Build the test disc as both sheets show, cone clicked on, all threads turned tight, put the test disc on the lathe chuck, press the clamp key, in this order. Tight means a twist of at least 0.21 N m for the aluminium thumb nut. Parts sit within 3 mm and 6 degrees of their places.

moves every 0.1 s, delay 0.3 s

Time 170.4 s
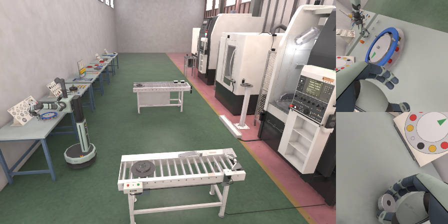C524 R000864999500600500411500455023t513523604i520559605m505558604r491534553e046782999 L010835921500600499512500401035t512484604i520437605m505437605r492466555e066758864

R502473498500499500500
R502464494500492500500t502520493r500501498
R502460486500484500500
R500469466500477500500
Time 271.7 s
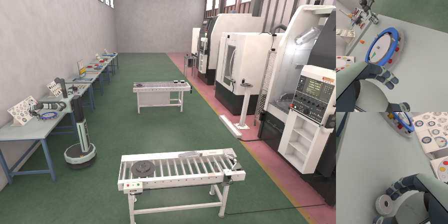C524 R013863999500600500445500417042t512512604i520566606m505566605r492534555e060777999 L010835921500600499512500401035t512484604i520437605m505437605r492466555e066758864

hold
hold
R501498498
hold
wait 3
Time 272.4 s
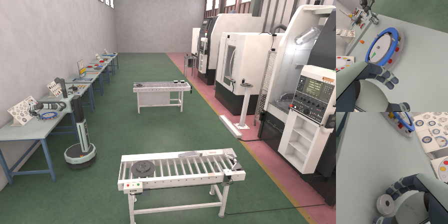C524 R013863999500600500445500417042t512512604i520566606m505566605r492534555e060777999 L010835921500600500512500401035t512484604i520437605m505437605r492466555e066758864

Re504495500
hold
Re507495503
hold
Rt500503500i500497500m500498500e506496501
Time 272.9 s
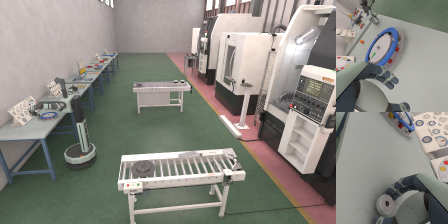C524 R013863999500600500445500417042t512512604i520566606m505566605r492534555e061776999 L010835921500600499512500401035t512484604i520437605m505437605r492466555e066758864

R502500499t500507500i500494500m500494500
Rt500510500i500491500m500491500
Rt500511500i500489500m500489500
R501499499t500501500i500498500m500499500
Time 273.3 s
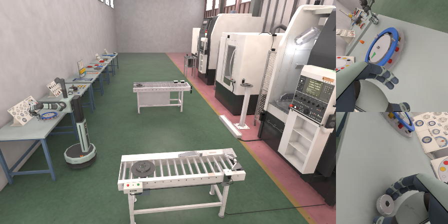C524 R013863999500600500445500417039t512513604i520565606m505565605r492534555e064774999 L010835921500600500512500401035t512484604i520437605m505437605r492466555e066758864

Rt501507499i499496499m500498499r500500499
Rt502516495i499493497m500495497r500500498
Rt503522493i498489497m500491496
Rr500500497
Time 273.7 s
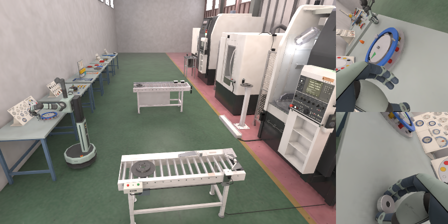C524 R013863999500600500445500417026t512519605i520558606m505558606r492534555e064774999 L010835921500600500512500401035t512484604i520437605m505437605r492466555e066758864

Rt502520494i498487497m500489497
R501497499m500490497r500500498
R501494499r500500498
R501488499t502521493r500500498
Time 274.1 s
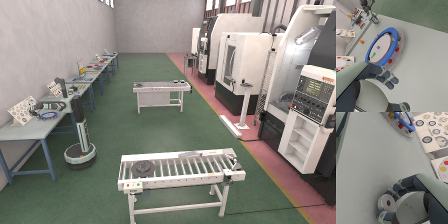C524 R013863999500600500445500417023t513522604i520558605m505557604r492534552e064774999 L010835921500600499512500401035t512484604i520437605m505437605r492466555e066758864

R501480499
R502472498500498500500r500500498
R502463494500491500500
R502461484500483500500
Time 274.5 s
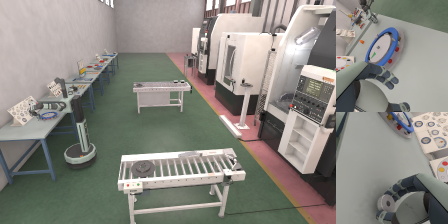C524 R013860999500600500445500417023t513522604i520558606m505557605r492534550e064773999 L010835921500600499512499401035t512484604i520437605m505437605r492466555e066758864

R503471463500476500500r500501499
R503483445500471500500
R503492437500469500500
R503497435500470500500
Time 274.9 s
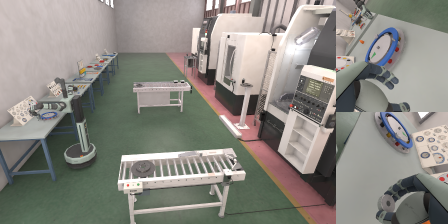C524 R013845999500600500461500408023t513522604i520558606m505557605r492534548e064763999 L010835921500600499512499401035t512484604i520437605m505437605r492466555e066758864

R504499435500470500500t501521493r499501499
R504499435499469500500e465481455
R504500436499470499500e468485452
R504500436500470500500e471488447
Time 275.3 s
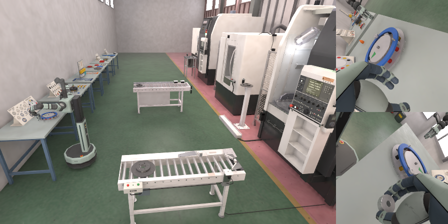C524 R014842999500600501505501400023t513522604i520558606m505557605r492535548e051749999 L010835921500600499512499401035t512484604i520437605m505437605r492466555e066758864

R504499436500470500500
R504498436500470500500
R504499436500470500500
R504500436500470500500
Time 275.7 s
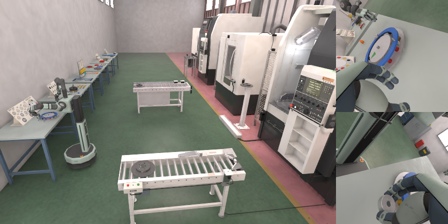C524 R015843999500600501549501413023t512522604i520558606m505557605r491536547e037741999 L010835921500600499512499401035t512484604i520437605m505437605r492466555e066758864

R504499437500470499500
R503499438499470500500
R503500438499470500500
R503500439500470500500
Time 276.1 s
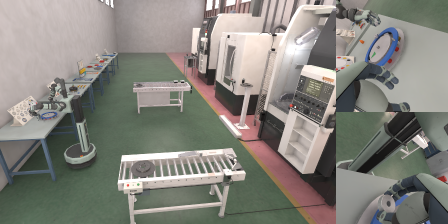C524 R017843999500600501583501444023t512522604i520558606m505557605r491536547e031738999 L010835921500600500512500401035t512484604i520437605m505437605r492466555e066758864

R503499444500470500500e506507463
R503499450499472500500e505506475
R502500460499477500500e503507483
R502502470499483500500e501507488
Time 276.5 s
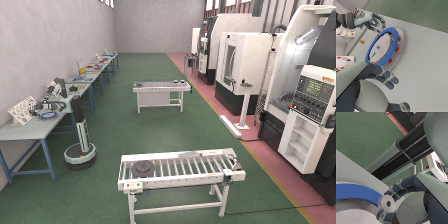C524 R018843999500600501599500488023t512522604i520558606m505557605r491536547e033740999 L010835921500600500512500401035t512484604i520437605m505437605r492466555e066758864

R501504480e497507494
R501505489500498501500e496506498
Rt503521493r500501500
R501500500
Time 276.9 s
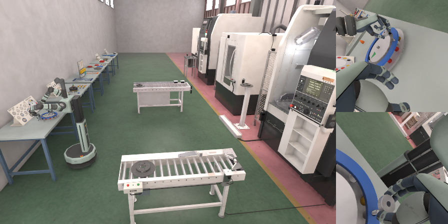C524 R019844984500600500598500519023t512522604i520557606m505557605r491536547e035743999 L010835921500600500512500401035t512484604i520437605m505437605r492466555e066758864

hold
hold
hold
hold
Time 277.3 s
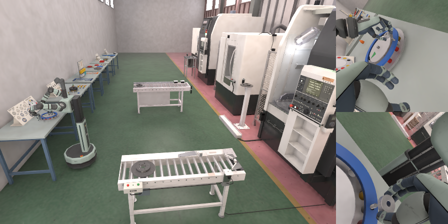C524 R019845983500600500598500520023t512522604i520558606m505557605r491536547e034744999 L010835921500600500512500401035t512484604i520437605m505437605r492466555e066758864

R501500503
R501500504
R501500503
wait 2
R501503502
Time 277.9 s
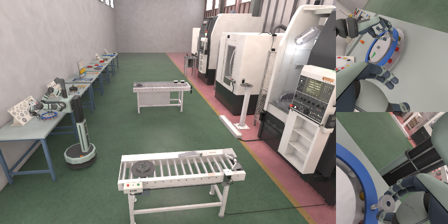C524 R019845984499600500598500519023t512522604i520558606m505557605r491537547e034744999 L010835921500600500512500401035t512484604i520437605m505437605r492466555e066758864

R502506502
R502509502
R502511501
R501510501
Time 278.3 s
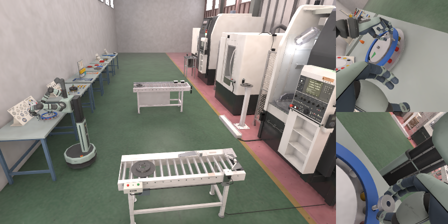C524 R019846984500600500598500519023t512522604i520558606m505557605r491537547e034744999 L010835921500600500512500401035t512484604i520437605m505437605r492466555e066758864

R501508501
R501506501500500500500
R501505501
hold
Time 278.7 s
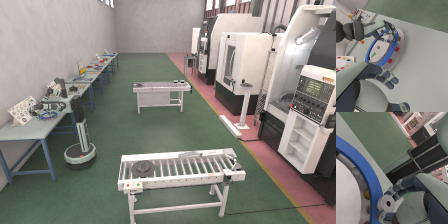C524 R019850984500600500598500520023t512522604i520558606m505557605r491537547e033747998 L010835921500600500512500401035t512484604i520437605m505437605r492466555e066758864

hold
R500502502
R500503501
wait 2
Re495502506
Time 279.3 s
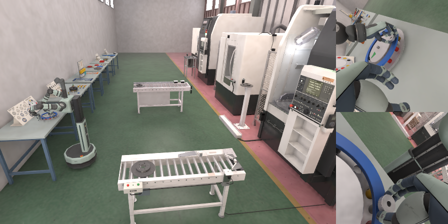C524 R019852984500600500598500520023t512522604i520558606m505557605r491537547e032749998 L010835921500600500512500401035t512484604i520437605m505437605r492466555e066758864

hold
Re494501510
Re493501512
R500502501499503500500
R500502501500513500500
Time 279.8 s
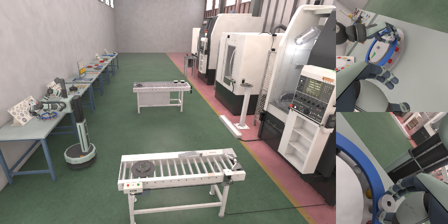C524 R019852984500600501598500520022t512522604i520558606m505557605r491537547e031748999 L010835921500600500512500401035t512484604i520437605m505437605r492466555e066758864

R501502501500525500500
R501502502499539501500
R501502501499551501500
R501502501500557500500
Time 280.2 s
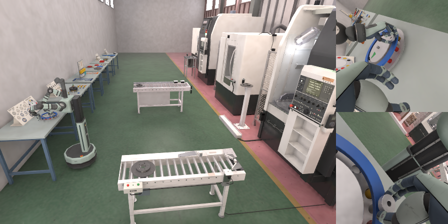C524 R019852984500600501599500511022t512522604i520558606m505557605r491537547e029748999 L010835921500600500512500401035t512484604i520437605m505437605r492466555e066758864

R501502501500558500500e498503560
R501502500500558500500
R501502500500558500500t504521493m500492497
R501502500500558500500
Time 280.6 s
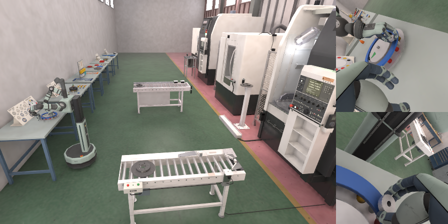C524 R019852984500600500583500445022t512522604i520557606m505557605r491537547e024747999 L010835921500600500512500401035t512484604i520437605m505437605r492466555e066758864

R501502500500558501500
R501502500500555501500
R501502500500551500500
R501502499500544500500
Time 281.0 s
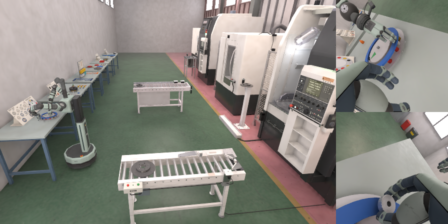C524 R019852984500600501512501401023t512521604i520557605m505556604r491537547e027747999 L010835921500600500512500401035t512484604i520437605m505437605r492466555e066758864

R501502499500536501500
R501502499500531500500
R501502500500530500500
R501502500500530501500e518493430
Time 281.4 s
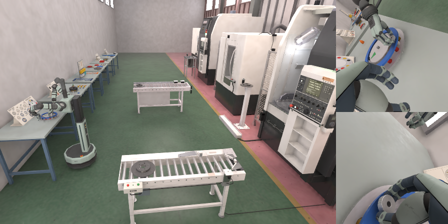C524 R019852985501600501440501420023t512521604i520556605m505556604r491537547e028743999 L010835921500600500512500401035t512484604i520437605m505437605r492466555e066758864

R500502500500530501500e517502439
R500502500500531501500e512508453
R500502500500533501500e504513465
R500502500500542500500e493521477
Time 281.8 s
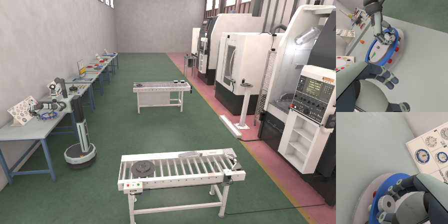C524 R019852984500600500411500454023t512521604i520556605m505556604r491537547e034737999 L010835921500600500512500401035t512484604i520437605m505437605r492466555e066758864

R499501500500552501500e486527484
R499501500500558501500t506523493m499493499
R500501500499559501500e496519485
R500500500500559501500
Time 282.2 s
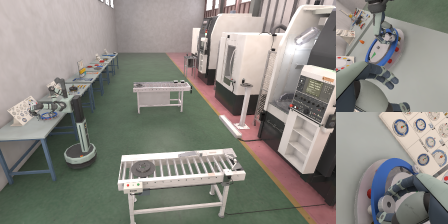C524 R019852984501600501400501504023t511521604i520556605m505556604r491537547e036742999 L010835921500600500512500401035t512484604i520437605m505437605r492466555e066758864

R500501500500559500500
R500501500500558500500e493516495
R501501500500558501500e493513499
R501501500500558501500e490513505
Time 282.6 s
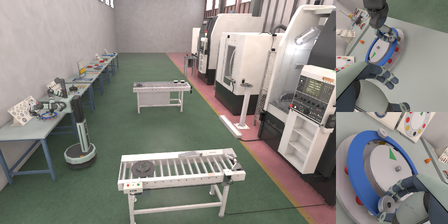C524 R019852984500600500438500579023t511521604i520556605m504556605r491537547e034750994 L010835921500600500512500401035t512484604i520437605m505437605r492466555e066758864

R500500500499557500500e486512513
R500500501499548500500
R500500501500537500500t504521493i499487496m500491497e486510519
R500500501500521500500
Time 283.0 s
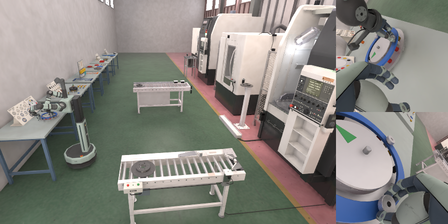C524 R019852984500600501520499598023t513522604i520557606m504557606r491537547e030755994 L010835921500600500512500401035t512484604i520437605m505437605r492466555e066758864

R500500501500508500500
hold
hold
R500500501499499500500t503516495i498490497m500493497
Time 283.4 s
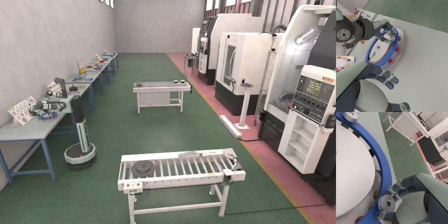C524 R019852984500600500569499573022t513522604i521558606m504557606r491537547e024759999 L010835921500600500512500401035t512484604i520437605m505437605r492466555e066758864

R500500501499498500500t501505499i499497499m500498499
R500500501500498500500t500499500i500501500m500501500
R501500501500496501500
R501500501500488501500t500499500m500501500
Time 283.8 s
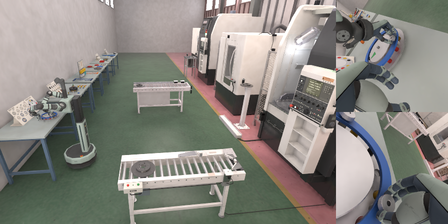C524 R019852984501600500568500573023t513522604i521558606m504557606r491537547e024759999 L010835921500600500512500401035t512484604i520437605m505437605r492466555e066758864

R501500501500478500500t500499500i500501500
R501500501500464500500t500497500i500502500m500503500
R501500502500452500500t500494500i500505500m500505500r500499502e516489481
R501499502500446500500t500496500i499503499m501505499r500498505e509493491
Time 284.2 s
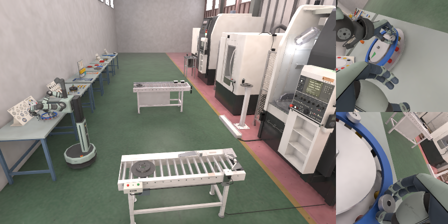C524 R019852984500600500562500579026t513521604i521560606m504559606r491537547e026758999 L010835921500600500512500401035t512484604i520437605m505437605r492466555e066758864

R501499502500444500500i499501499m501502499r501498505e504494499
R500500502500443500500i499499500m501500500r501498506e505491501
R500500501500443500500m501499500
R500499501500443500500
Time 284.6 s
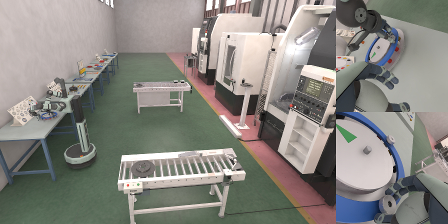C524 R019852984500600500499500600035t513516604i521564606m504563606r491535549e032754993 L010835920500600500512500401035t512484604i520437605m505437605r492466555e066758864

R501499500499443500500r500500501e502486512
R501499501499443500500
R500500501500445500500r500500501
R500500501500454500500
